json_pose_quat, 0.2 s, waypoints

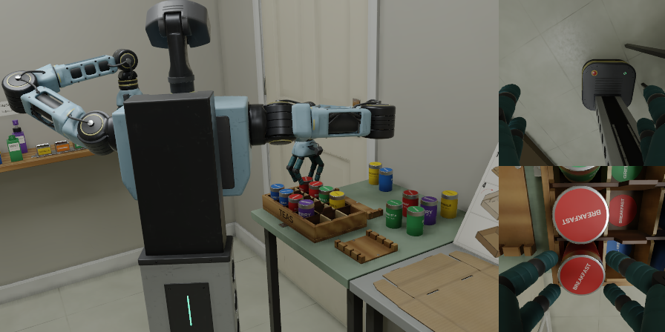R 391 -317 88, -1 0 -100, -50 87 1, 44, tips 19 -30 131, 19 30 131, -19 30 131, -19 -30 131. L 346 222 293, 0 0 -100, 0 -100 0, 112, tips 19 66 131, 19 -66 131, -19 -66 131, -19 66 131. Base. Camera -1152 -230 649, 95 6 -31, 4 -100 -7
{"right": {"position": [0.391, -0.317, 0.088], "rotation": [0.004, 0.257, -0.966, -0.003], "gripper": 0.044, "thumb": [0.019, -0.030, 0.131], "index": [0.019, 0.030, 0.131], "middle": [-0.019, 0.030, 0.131], "ring": [-0.019, -0.030, 0.131]}, "left": {"position": [0.346, 0.222, 0.293], "rotation": [0.000, -1.000, 0.000, 0.001], "gripper": 0.112, "thumb": [0.019, 0.066, 0.131], "index": [0.019, -0.066, 0.131], "middle": [-0.019, -0.066, 0.131], "ring": [-0.019, 0.066, 0.131]}, "base": [0.000, 0.000, 0.000]}

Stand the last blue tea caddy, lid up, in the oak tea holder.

{"right": {"position": [0.391, -0.318, 0.089], "index": [0.019, 0.031, 0.131], "ring": [-0.019, -0.031, 0.131]}}
